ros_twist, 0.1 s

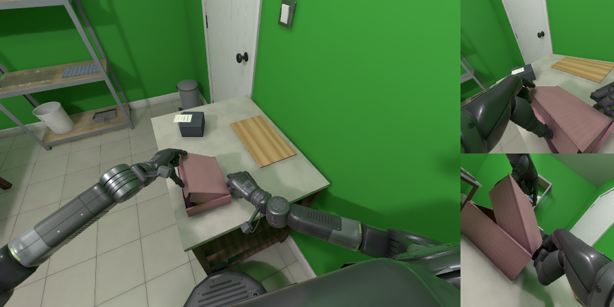R 428 -107 42, 57 30 -77, 68 35 64, 0, tips 21 44 80, 17 47 124, 6 44 74, -10 40 66, -22 38 60. L 474 42 142, 13 -47 -87, -94 22 -26, 73, tips 14 13 122, 15 -106 124, 6 -44 75, -10 -40 66, -22 -39 60. Base. Head -15 49. Camera 67 -20 648, 64 -17 -75, -25 -97 0

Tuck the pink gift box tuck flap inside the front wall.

right_twist: {linear: {x: 0.000, y: 0.000, z: 0.000}, angular: {x: 0.00, y: 0.00, z: 0.00}}
right_gripper: {position: 0.000}
right_thumb: {thumb_x: 0.000, thumb_y: 0.000, thumb_z: 0.000}
right_index: {index_x: 0.000, index_y: 0.000, index_z: 0.000}
right_middle: {middle_x: 0.000, middle_y: 0.000, middle_z: 0.000}
right_ring: {ring_x: 0.000, ring_y: 0.000, ring_z: 0.000}
right_little: {little_x: 0.000, little_y: 0.000, little_z: 0.000}
left_twist: {linear: {x: -0.009, y: 0.041, z: -0.094}, angular: {x: -0.17, y: -0.04, z: 0.31}}
left_gripper: {position: 0.071}
left_thumb: {thumb_x: 0.012, thumb_y: -0.006, thumb_z: 0.000}
left_index: {index_x: 0.000, index_y: 0.000, index_z: 0.000}
left_middle: {middle_x: 0.000, middle_y: 0.000, middle_z: 0.000}
left_ring: {ring_x: 0.000, ring_y: 0.000, ring_z: 0.000}
left_little: {little_x: 0.000, little_y: 0.000, little_z: 0.000}
cmd_vel: {linear: {x: 0.000, y: 0.000}, angular: {z: 0.00}}
head: {pan: 0.00, tilt: 0.00}
